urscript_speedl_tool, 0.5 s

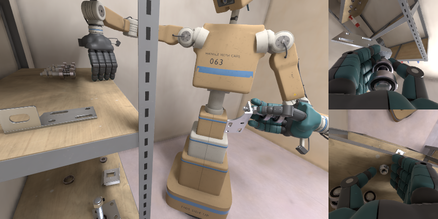R -307 155 742, 0 100 -2, 68 -2 -73, 43, tips 0 -34 180, 43 35 183, 14 35 183, -14 35 183, -43 35 183. L 359 201 485, -98 -8 19, -11 -58 -81, 17, tips 0 24 177, 43 -18 183, 14 -18 183, -14 -18 183, -43 -18 183. Camera 648, 3 40 91, 100 -7 0

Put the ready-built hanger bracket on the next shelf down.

speedl(in_tool([0.012, 0.014, -0.046, -0.04, 0.05, 0.00]), a=5) # right
rq_move(164) # right
set_thumb([0.000, -0.002, 0.002]) # right
set_index([0.000, -0.004, 0.000]) # right
set_middle([0.000, -0.002, 0.000]) # right
set_ring([0.000, -0.002, 0.000]) # right
set_little([0.000, 0.000, 0.000]) # right
speedl(in_tool([0.000, 0.000, 0.000, 0.00, 0.00, 0.00]), a=5) # left
rq_move(252) # left
set_thumb([0.000, 0.000, 0.000]) # left
set_index([0.000, 0.000, 0.000]) # left
set_middle([0.000, 0.000, 0.000]) # left
set_ring([0.000, 0.000, 0.000]) # left
set_little([0.000, 0.000, 0.000]) # left
